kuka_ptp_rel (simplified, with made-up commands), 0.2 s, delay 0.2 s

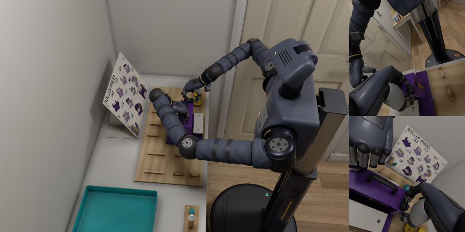R joints 46 70 -57 133 41 -75 63, 454 -260 966, 0 0 -100, 100 -2 0, 32, tips 15 23 124, 24 70 126, 7 70 125, -9 40 65, -21 40 59. L joints 74 -2 -75 56 106 -96 -92, 482 -87 968, 0 0 -100, 87 49 0, 18, tips 16 -23 124, 15 -70 126, 7 -44 71, -10 -41 63, -22 -41 56. Torso joints 735. Base. Camera 293 947 2147, 14 -67 -73, -98 -20 0

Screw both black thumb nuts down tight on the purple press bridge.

R: PTP_REL {A1 0.66, A2 3.36, A3 -0.44, A4 -3.08, A5 10.21, A6 11.54, A7 -19.38}
R: GRIP(31.9)
L: PTP_REL {A1 -1.46, A2 5.98, A3 0.20, A4 9.55, A5 -1.96, A6 10.28, A7 16.63}
L: GRIP(18.4)
L: SET_middle({middle_x 0.1, middle_y 0.0, middle_z 1.0})
L: SET_ring({ring_x 0.0, ring_y 0.2, ring_z 1.0})
L: SET_little({little_x -0.1, little_y 0.2, little_z 1.1})
